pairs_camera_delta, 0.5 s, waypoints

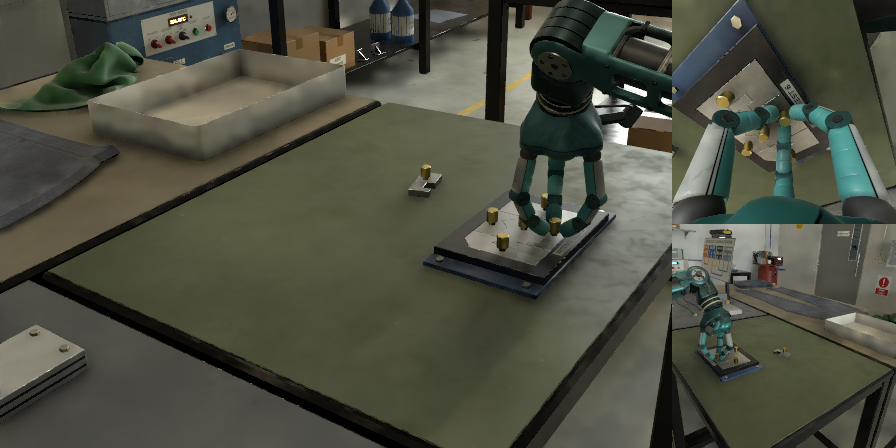R 260 -3 970, 4 91 42, -22 42 -88, 15, tips 0 -16 150, 14 8 151, -13 8 151. Base. Camera 1336, -5 -89 -44

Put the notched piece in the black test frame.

position x=-2 y=-41 z=-20 grip=+43 thumb thumb_x=+0 thumb_y=-22 thumb_z=+2 index index_x=+19 index_y=+10 index_z=+2 middle middle_x=-20 middle_y=+11 middle_z=+1 | base forward=+0 left=+0 turn_left=+0.0
